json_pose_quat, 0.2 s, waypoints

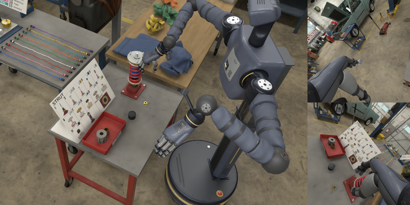R 476 -247 280, -1 4 -100, 100 7 -1, 44, tips 15 14 125, 24 73 126, 6 73 125, -10 40 66, -22 39 59. L 470 429 552, 0 0 -100, -91 -42 0, 96, tips 15 12 123, 21 -106 124, 4 -106 125, -13 -107 122, -28 -104 102. Base. Camera 694 1038 1512, -14 -64 -76, -99 8 11
{"right": {"position": [0.476, -0.247, 0.280], "rotation": [0.016, -0.683, -0.730, -0.009], "gripper": 0.044, "thumb": [0.015, 0.014, 0.125], "index": [0.024, 0.073, 0.126], "middle": [0.006, 0.073, 0.125], "ring": [-0.010, 0.040, 0.066], "little": [-0.022, 0.039, 0.059]}, "left": {"position": [0.470, 0.429, 0.552], "rotation": [0.001, 0.844, -0.537, 0.001], "gripper": 0.096, "thumb": [0.015, 0.012, 0.123], "index": [0.021, -0.106, 0.124], "middle": [0.004, -0.106, 0.125], "ring": [-0.013, -0.107, 0.122], "little": [-0.028, -0.104, 0.102]}, "base": [0.000, 0.000, 0.000]}

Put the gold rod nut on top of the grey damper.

{"right": {"position": [0.471, -0.238, 0.226], "rotation": [0.012, -0.676, -0.737, -0.007], "gripper": 0.034, "thumb": [0.015, 0.020, 0.124], "index": [0.024, 0.071, 0.126], "middle": [0.007, 0.071, 0.125], "little": [-0.021, 0.039, 0.059]}, "left": {"position": [0.470, 0.430, 0.552]}}
